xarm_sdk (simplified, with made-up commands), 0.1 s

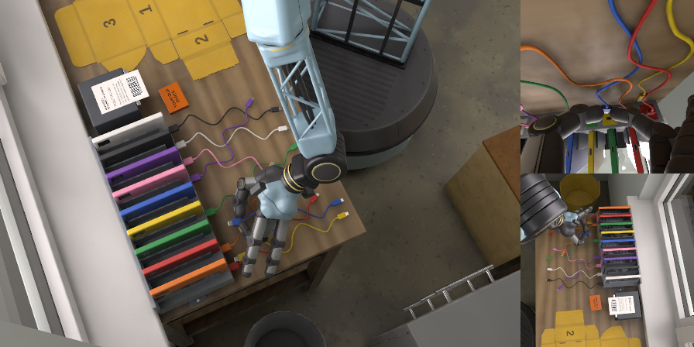R 769 -63 771, 48 -46 -75, 78 61 12, 8, tips 0 -17 158, 30 127 155, 0 14 161, -30 124 157. Camera 1074 108 2052, -31 -13 -94, -38 92 0
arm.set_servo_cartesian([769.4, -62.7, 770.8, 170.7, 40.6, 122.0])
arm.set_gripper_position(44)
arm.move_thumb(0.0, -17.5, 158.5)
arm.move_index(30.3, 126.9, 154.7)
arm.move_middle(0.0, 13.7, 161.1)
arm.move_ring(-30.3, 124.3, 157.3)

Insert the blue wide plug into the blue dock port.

arm.set_servo_cartesian([752.9, -78.4, 792.9, 172.9, 40.2, 125.0])
arm.set_gripper_position(0)
arm.move_thumb(0.0, 2.3, 145.7)
arm.move_index(30.3, 127.1, 154.4)
arm.move_middle(0.0, -17.1, 138.7)
arm.move_ring(-30.3, 127.3, 154.1)
